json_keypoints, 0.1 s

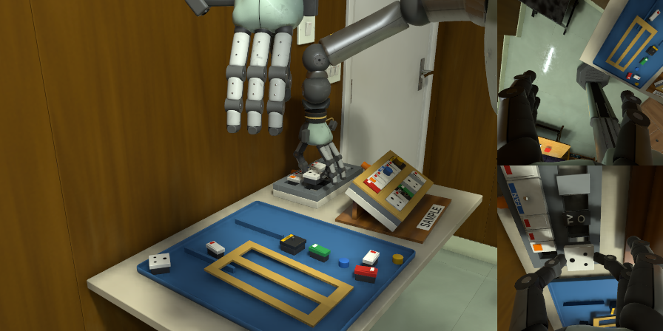R 472 -481 88, 0 1 -100, -92 39 1, 39, tips 0 -30 145, 23 78 145, 0 27 146, -23 77 145. L 418 246 457, 0 0 -100, 0 -100 0, 126, tips 0 76 145, 23 -74 147, 0 -74 147, -23 -74 147. Base. Camera 279 813 598, 27 -90 -35, -96 -28 -2
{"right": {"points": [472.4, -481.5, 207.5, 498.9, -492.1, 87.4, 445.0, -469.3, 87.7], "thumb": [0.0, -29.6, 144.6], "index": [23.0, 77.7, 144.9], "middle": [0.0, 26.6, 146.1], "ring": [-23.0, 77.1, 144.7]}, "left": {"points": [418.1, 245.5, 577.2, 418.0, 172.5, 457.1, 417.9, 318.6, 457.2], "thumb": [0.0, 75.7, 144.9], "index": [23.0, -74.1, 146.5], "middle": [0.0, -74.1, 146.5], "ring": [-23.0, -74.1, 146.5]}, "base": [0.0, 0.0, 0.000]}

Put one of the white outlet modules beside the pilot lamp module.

{"right": {"points": [472.5, -481.8, 199.4, 492.1, -489.5, 79.3, 452.0, -472.5, 79.5], "thumb": [0.0, -9.6, 138.2], "index": [23.0, 77.3, 145.1], "middle": [0.0, -2.6, 135.2], "ring": [-23.0, 77.7, 144.9]}, "left": {"points": [418.2, 245.3, 577.2, 418.0, 172.4, 457.1, 417.9, 318.5, 457.3]}, "base": [0.0, 0.1, 0.000]}
